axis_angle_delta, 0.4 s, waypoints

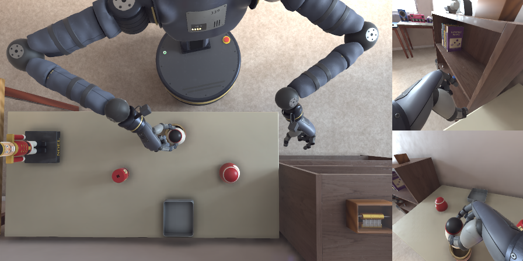R 460 -183 170, 2 67 -74, 100 -5 -2, 28, tips 15 17 124, 15 74 126, 6 45 63, -10 43 56, -22 42 51. L 581 253 103, 62 -24 -75, -36 -93 0, 38, tips 15 -10 124, 15 -83 125, 6 -43 75, -10 -40 66, -21 -39 59. Base. Camera 483 -102 1088, -3 0 -100, 20 98 -1

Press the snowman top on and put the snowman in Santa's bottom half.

right position: -1.1 -0.7 -2.2; rotation: -0.02 0.09 -1.00 0.3; gripper: 1.3; thumb: 0.2 1.8 -0.3; index: 0.2 -1.7 -0.4; middle: 0.0 -0.1 0.0; ring: 0.0 0.0 0.0; little: 0.0 0.0 0.0
left position: 0.0 0.0 0.0; gripper: 3.8; thumb: 0.0 0.0 0.0; index: 0.0 0.0 0.0; middle: 0.0 0.0 0.0; ring: 0.0 0.0 0.0; little: 0.1 0.0 -0.1
base: 0.0 0.0 0.0
